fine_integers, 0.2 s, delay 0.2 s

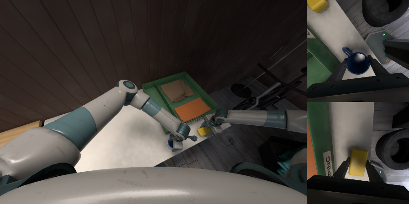R 407 -405 20, 0 0 -100, -96 -28 0, 60. L 306 -144 51, 0 0 -100, -100 8 0, 79. Base. Head 0 54. Camera 128 -4 814, 58 0 -82, 0 -100 0
40715,-40451,1986,25132,-18827,8,5954,30644,-14444,5073,-21295,23047,4,7941,0,0,0,-13,9505

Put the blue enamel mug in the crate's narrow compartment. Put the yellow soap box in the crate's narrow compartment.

40762,-40374,5812,25134,-18832,2,5364,30748,-14445,8835,-21299,23053,35,7339,-6,2,-1,-11,9504
